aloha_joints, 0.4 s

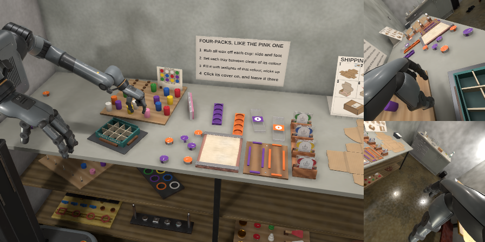R joints 37 126 -18 127 108 -57 37, 494 -341 1377, 0 0 -100, 100 0 0, 96, tips 17 -13 122, 29 106 123, 6 107 125, -18 107 121. L joints -29 57 -5 102 42 -26 17, 405 508 892, 5 -2 -100, -100 -7 -5, 28, tips 17 -16 124, 26 -76 125, 6 -44 74, -13 -40 66. Torso joints 830. Base. Camera 935 -901 1883, -17 79 -58, 98 19 -3
[-0.509, 1.003, -0.082, 1.778, 0.740, -0.448, 0.294, 0.29, 0.017, -0.016, 0.124, 0.026, -0.076, 0.125, 0.006, -0.044, 0.074, -0.013, -0.040, 0.066, 0.648, 2.195, -0.306, 2.215, 1.887, -1.002, 0.648, 1.00, 0.017, -0.013, 0.122, 0.029, 0.106, 0.123, 0.006, 0.107, 0.125, -0.018, 0.107, 0.121, 0.830, 0.000, 0.000, 0.000]

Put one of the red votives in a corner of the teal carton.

[-0.250, 0.916, -0.086, 1.554, 0.649, -0.618, 0.431, 0.26, 0.017, -0.017, 0.124, 0.026, -0.075, 0.125, 0.006, -0.044, 0.075, -0.013, -0.041, 0.066, 0.647, 2.194, -0.305, 2.214, 1.887, -1.003, 0.648, 1.00, 0.017, -0.013, 0.122, 0.029, 0.106, 0.124, 0.006, 0.107, 0.125, -0.018, 0.107, 0.121, 0.830, 0.000, 0.000, 0.000]
